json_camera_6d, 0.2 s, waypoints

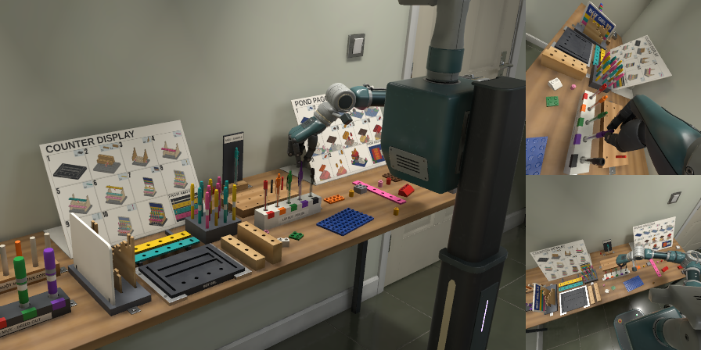R 110 -35 1776, -8 90 43, -96 4 -27, 0, tips 14 35 125, 16 52 126, 7 44 72, -10 41 64, -22 39 57. Base. Camera 785, 4 -93 -37
{"arm": {"position": [0.110, -0.035, 1.776], "rotation": [0.258, 0.437, -0.862, -0.963, 0.043, -0.267], "gripper": 0.000, "thumb": [0.014, 0.035, 0.125], "index": [0.016, 0.052, 0.126], "middle": [0.007, 0.044, 0.072], "ring": [-0.010, 0.041, 0.064], "little": [-0.022, 0.039, 0.057]}, "base": [0.000, 0.000, 0.000]}

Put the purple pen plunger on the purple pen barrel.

{"arm": {"position": [0.112, -0.026, 1.780], "rotation": [0.256, 0.445, -0.858, -0.962, 0.035, -0.269], "gripper": 0.000, "thumb": [0.015, 0.040, 0.124], "index": [0.016, 0.052, 0.125], "middle": [0.007, 0.044, 0.072], "ring": [-0.010, 0.041, 0.063], "little": [-0.021, 0.039, 0.057]}, "base": [0.000, 0.000, 0.000]}
